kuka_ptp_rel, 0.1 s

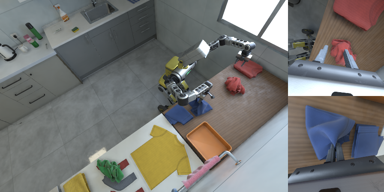R joints 122 31 -109 118 -71 94 77, 354 -150 93, 3 -30 -95, 4 -95 31, 5. L joints 124 61 -100 85 105 -111 -64, 435 376 202, 0 0 -100, 100 1 0, 51. Torso joints 241. Base. Camera 507 -866 1345, -43 29 -86, 73 67 -14

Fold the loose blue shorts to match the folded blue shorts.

R: PTP_REL {A1 -0.10, A2 0.70, A3 -0.09, A4 0.66, A5 -0.72, A6 -0.12, A7 -1.35}
R: GRIP(5.6)
